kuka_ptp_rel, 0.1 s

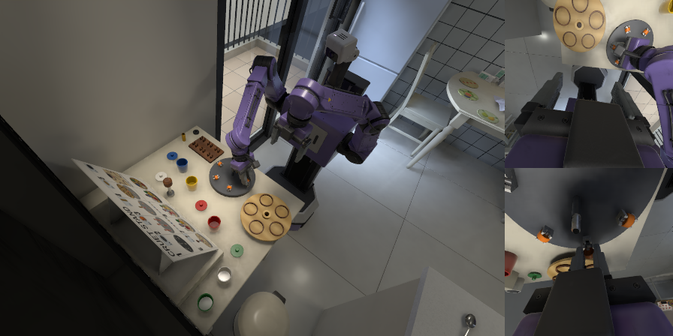R joints 148 0 24 88 26 -67 121, 521 -23 61, -2 34 -94, -100 -7 0, 19. L joints 157 -1 35 53 38 -136 80, 482 82 323, 0 0 -100, 0 -100 0, 94. Torso joints 515. Base. Camera 1000 298 885, -52 -33 -79, -67 73 14

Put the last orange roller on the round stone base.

R: PTP_REL {A1 -0.10, A2 0.07, A3 -0.09, A4 0.26, A5 -0.12, A6 0.37, A7 -0.29}
R: GRIP(0.0)
